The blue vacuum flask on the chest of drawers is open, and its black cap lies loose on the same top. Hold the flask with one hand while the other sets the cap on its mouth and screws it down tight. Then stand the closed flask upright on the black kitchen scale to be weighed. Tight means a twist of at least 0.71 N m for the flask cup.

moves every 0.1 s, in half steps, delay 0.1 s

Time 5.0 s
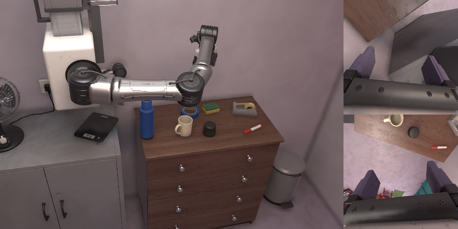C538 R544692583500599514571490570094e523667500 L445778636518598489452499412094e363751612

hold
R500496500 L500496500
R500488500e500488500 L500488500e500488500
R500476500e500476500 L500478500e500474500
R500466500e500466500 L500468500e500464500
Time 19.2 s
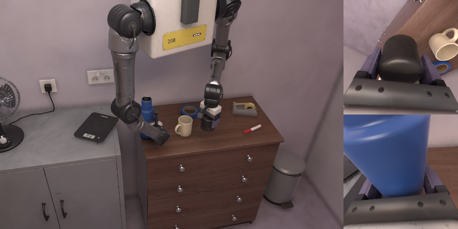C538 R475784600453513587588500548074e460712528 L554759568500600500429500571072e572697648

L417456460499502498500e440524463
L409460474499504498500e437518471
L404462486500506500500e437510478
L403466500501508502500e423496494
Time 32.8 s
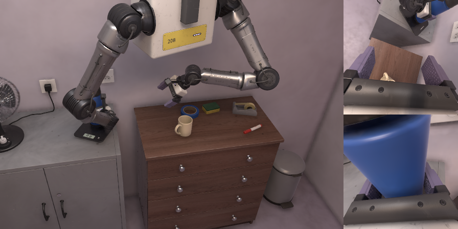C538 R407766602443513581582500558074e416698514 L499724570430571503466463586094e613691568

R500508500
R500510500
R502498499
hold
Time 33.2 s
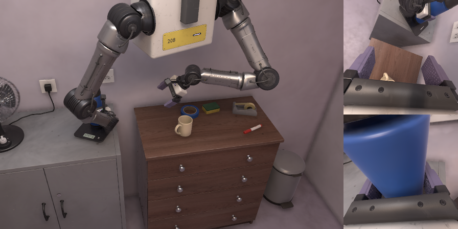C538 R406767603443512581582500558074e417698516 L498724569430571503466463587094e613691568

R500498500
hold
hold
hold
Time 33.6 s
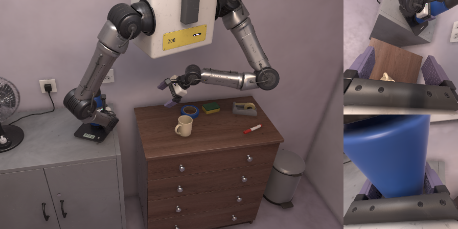C538 R407767603443513581582500558074e417698515 L499724570430571503466463586094e613691568

R498500501499500498520
hold
R500500500
hold
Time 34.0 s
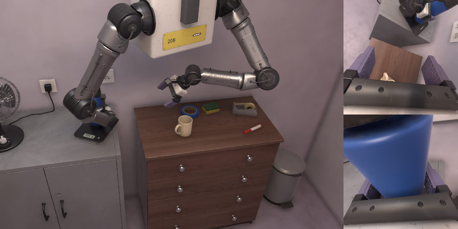C538 R407767603443514581582500558078e416698515 L498724570430571503466463586094e613691568

hold
hold
R505500493
R512498481
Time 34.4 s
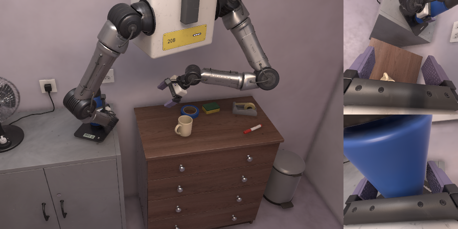C538 R407767603443514581582500558094e416698515 L498724570430571503466463586094e613691568

R522496467
R532494454
R538490446496500498500
R541482442490500494500
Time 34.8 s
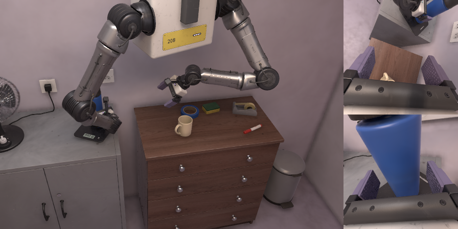C538 R412766594443514581582500558094e417697510 L498724570430571503466463586094e613691568

R536476447485500490500
R529474458480500486500
R522476469479500487500
R518480476481500488500
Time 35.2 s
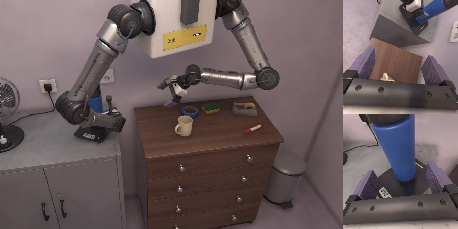C538 R420760584445530578582500558094e414691499 L498724570430571503466463586094e613691568

R514484480487500489500
R512488484489500493500
R507492492493500495500
R502496496
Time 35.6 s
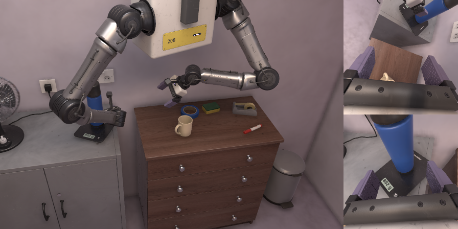C538 R423757580447542574582501558094e411686494 L498724570430571503466463586094e613691568

hold
hold
hold
hold
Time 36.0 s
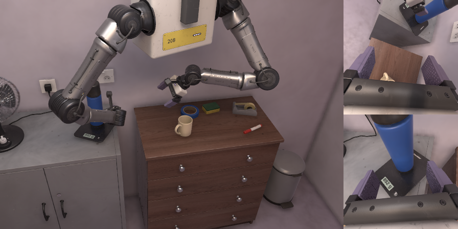C538 R423757579447542574582500558094e411686493 L498724570430571503466463586094e613691568

hold
hold
hold
hold
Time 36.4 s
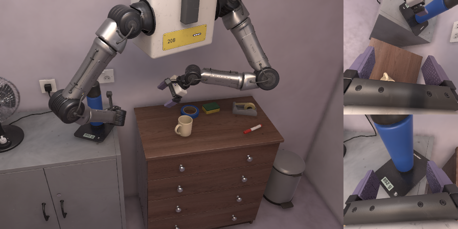C538 R423757579447542574582500558094e411686493 L498724570430571503466463586094e613691568

done
